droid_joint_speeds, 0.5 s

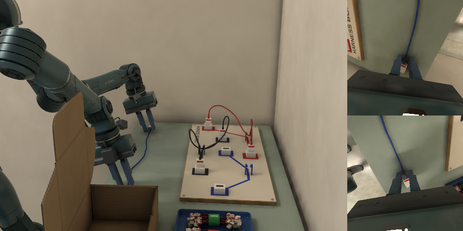R joints 88 12 -127 86 -112 50 0, 503 -53 802, 31 0 -95, 95 -2 31, 19. L joints 39 -17 58 88 153 86 -144, 500 390 798, 31 0 -95, -95 0 -31, 20. Torso joints 428. Base. Camera 732 -1100 1335, -9 95 -31, 100 10 0

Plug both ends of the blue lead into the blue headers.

[0.10, -0.06, 0.04, 0.03, 0.19, 0.20, -0.08, 0.70, -0.02, -0.08, -0.15, 0.14, -0.21, 0.03, 0.08, 0.70, -0.002, 0.000, 0.000, 0.000]
